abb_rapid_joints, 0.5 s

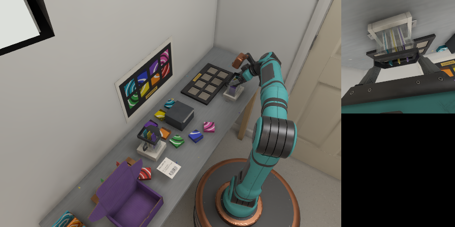R joints 126 -11 119 44 66 -86, -122 -495 114, 40 -52 -75, 82 56 5, 96. Base. Camera 519 373 1073, -18 -62 -77, -94 34 -5
MoveAbsJ [125.8,-11.0,119.4,43.9,65.5,-85.8], vmax, fine, tool0;
g_MoveTo 96.2;
Set_base [0.0,0.0,0.0];

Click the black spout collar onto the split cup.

MoveAbsJ [125.9,-11.2,120.6,44.5,64.6,-87.0], vmax, fine, tool0;
g_MoveTo 86.6;
Set_base [-0.1,-0.1,0.0];
